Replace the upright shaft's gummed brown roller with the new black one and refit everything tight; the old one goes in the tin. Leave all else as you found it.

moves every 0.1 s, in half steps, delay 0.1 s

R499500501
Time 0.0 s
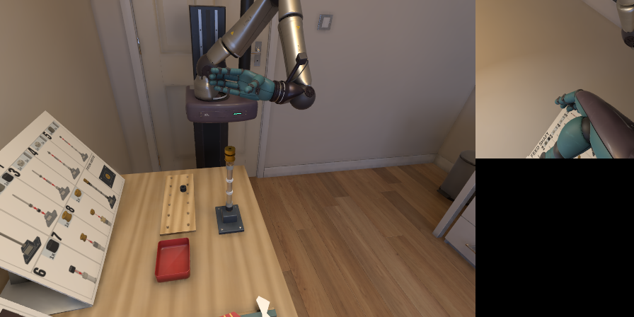C533 R497543406437486424426483565096t515488623i521606624m504606625r487607622l472604602e536492482

Rm500498500
Ri498500500m500481499r500489501l500498501
R496498501i496500500m500456485r500458494l502476507
Ri495500500m502445462r502436467l506446496
Rm502458456r503448447l507438468
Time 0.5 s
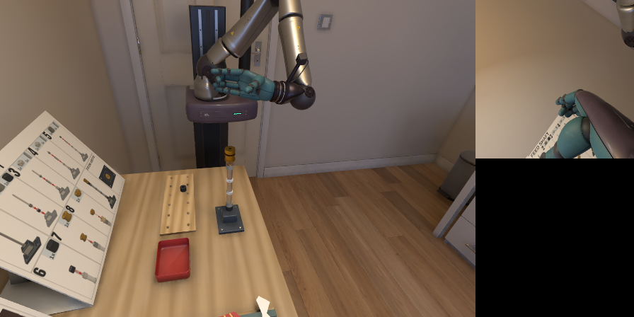C533 R497543406437486424426483565081t515488623i517606624m504562610r488563614l474578609e536492482

Ri498500500m502482468r502476456l504462454
Rl502488463
Rm500499494l500500484
Rm500500496r500501495l501500494
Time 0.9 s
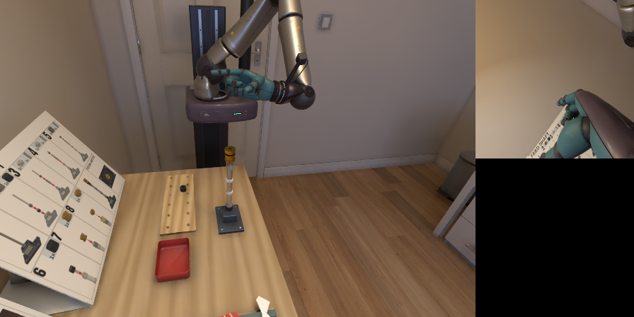C533 R497543406437486424426483565072t515488623i516605624m506544578r490539570l479539562e536492482

Rr500501496l501500498
R496500501500500497500m500500498
R492502500500500494500
R484502498502500490500
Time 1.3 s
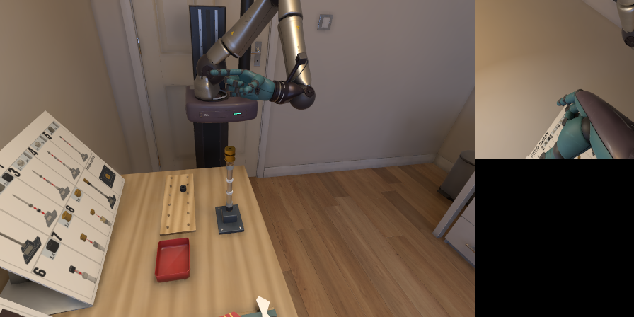C533 R497543406437487424426483565072t515488623i516605624m506544574r490540567l479539560e535491482

R478504494500502486500
R471506492501502480500
R466508491502502476500
R461512490501502472500e455466490
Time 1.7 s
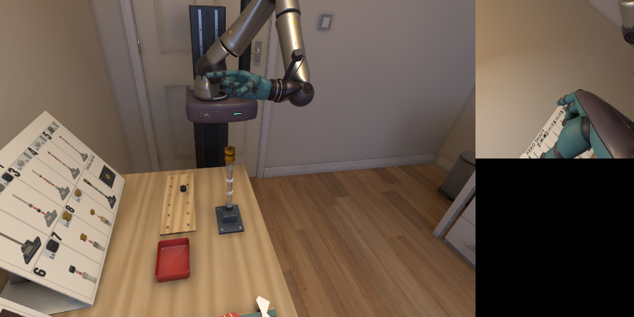C533 R493544405435493424425490565072t515488623i516605624m506544574r490540567l479539560e532488481

R458514490501502466500e447462490
R454516489500502462500e438458490
R452516487498502458500e431456494
R451518489497502453500e425456496
